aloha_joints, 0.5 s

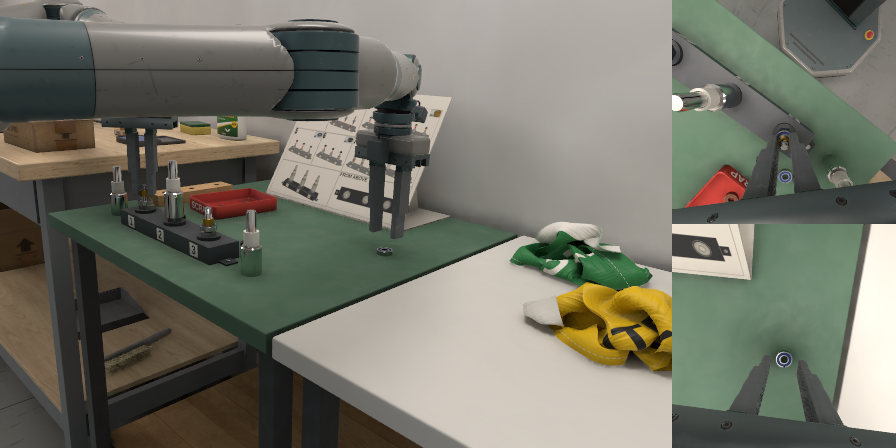R joints 93 35 -94 67 93 -88 -149, 749 -307 48, 1 0 -100, 2 -100 0, 40. L joints 104 29 -101 122 98 -81 140, 482 86 76, 0 0 -100, -75 66 0, 16. Torso joints 585. Base. Camera 47 -940 323, 65 71 -28, 74 -67 4
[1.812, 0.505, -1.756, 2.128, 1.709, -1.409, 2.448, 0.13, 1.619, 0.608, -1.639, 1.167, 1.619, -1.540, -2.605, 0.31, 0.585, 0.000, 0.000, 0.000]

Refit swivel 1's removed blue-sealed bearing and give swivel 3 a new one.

[1.806, 0.504, -1.762, 2.128, 1.702, -1.404, 2.449, 0.31, 1.619, 0.608, -1.639, 1.167, 1.619, -1.540, -2.605, 0.31, 0.586, 0.000, 0.000, 0.000]
